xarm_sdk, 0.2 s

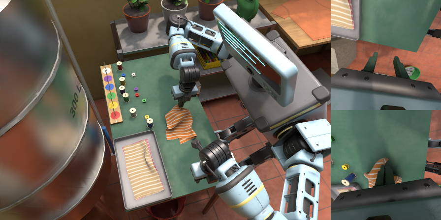R 391 -164 58, 13 0 -99, -99 -2 -13, 2. L 432 234 141, 0 0 -100, -100 -1 0, 45. Base. Camera 647 458 983, -15 -54 -82, -96 27 0
right.set_servo_cartesian([391.1, -163.8, 57.6, -172.6, 0.0, -89.0])
right.set_gripper_position(16)
left.set_servo_cartesian([432.5, 234.2, 141.0, -179.9, 0.0, -89.7])
left.set_gripper_position(344)
base.move(0.0, 0.0, 0.0)

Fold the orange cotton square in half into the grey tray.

right.set_servo_cartesian([387.7, -170.6, 50.6, -172.8, 0.0, -89.0])
right.set_gripper_position(33)
left.set_servo_cartesian([432.6, 234.2, 140.9, -179.9, 0.1, -89.7])
